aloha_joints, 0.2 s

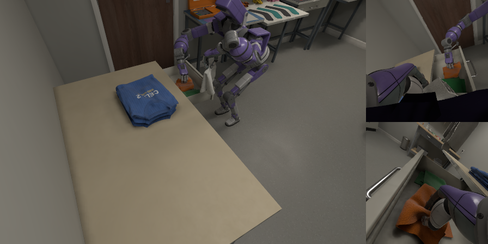R joints 106 30 -76 86 89 -56 -30, 572 0 688, 1 4 -100, 21 98 4, 13, tips 16 35 122, 20 63 124, 4 64 124, -13 62 122. L joints 132 47 -42 58 93 -108 -42, 590 335 1013, 0 0 -100, -50 87 0, 4, tips 14 -41 123, 20 -60 125, 5 -60 125, -13 -55 122. Torso joints 220. Base. Camera 1278 1221 1697, -34 -59 -73, -88 48 2
[2.309, 0.824, -0.739, 1.018, 1.626, -1.893, -0.738, 0.04, 0.014, -0.041, 0.123, 0.020, -0.060, 0.125, 0.005, -0.060, 0.125, -0.013, -0.055, 0.122, 1.853, 0.532, -1.330, 1.505, 1.555, -0.969, -0.527, 0.14, 0.016, 0.035, 0.122, 0.020, 0.063, 0.124, 0.004, 0.064, 0.124, -0.013, 0.062, 0.122, 0.220, 0.000, 0.000, 0.000]

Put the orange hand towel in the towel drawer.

[2.310, 0.823, -0.739, 1.017, 1.626, -1.893, -0.738, 0.00, 0.018, -0.058, 0.116, 0.020, -0.049, 0.121, 0.005, -0.054, 0.123, -0.013, -0.056, 0.121, 1.852, 0.526, -1.331, 1.499, 1.554, -0.968, -0.528, 0.01, 0.017, 0.045, 0.119, 0.021, 0.057, 0.122, 0.004, 0.061, 0.123, -0.013, 0.060, 0.122, 0.220, 0.000, 0.000, 0.000]
